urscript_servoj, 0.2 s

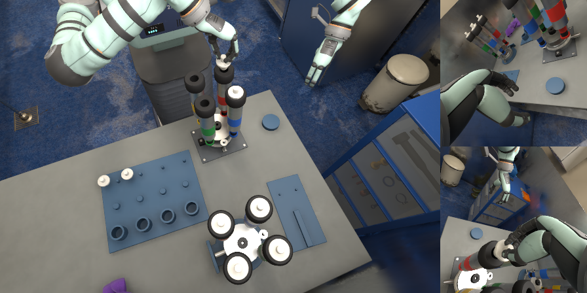R joints 112 32 -47 95 117 -105 67, 454 92 1134, 1 0 -100, 58 82 1, 6, tips 13 29 105, 20 47 105, 5 48 106. L joints 70 103 -49 104 140 -69 -7, 502 358 1002, 0 0 -100, -71 71 0, 43, tips 13 -11 104, 20 -67 105, 5 -67 105. Torso joints 169. Base. Camera 878 -62 1578, -40 13 -91, 35 94 -2
servoj([1.9596, 0.5621, -0.8169, 1.6551, 2.0344, -1.8325, 1.1691]) # right
rq_move(236) # right
set_thumb([0.013, 0.029, 0.105]) # right
set_index([0.020, 0.047, 0.105]) # right
set_middle([0.005, 0.048, 0.106]) # right
servoj([1.2189, 1.7913, -0.8518, 1.8175, 2.4359, -1.1986, -0.1249]) # left
rq_move(118) # left
set_thumb([0.013, -0.011, 0.104]) # left
set_index([0.020, -0.067, 0.105]) # left
set_middle([0.005, -0.067, 0.105]) # left
set_torso([0.169])
set_base([0.000, 0.000, 0.0000])

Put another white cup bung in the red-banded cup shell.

servoj([1.9232, 0.5638, -0.8257, 1.6940, 1.9965, -1.8116, 1.1667]) # right
rq_move(255) # right
set_thumb([0.014, 0.042, 0.101]) # right
set_index([0.019, 0.041, 0.103]) # right
set_middle([0.005, 0.041, 0.102]) # right
rq_move(117) # left
set_base([0.000, 0.000, -0.0001])
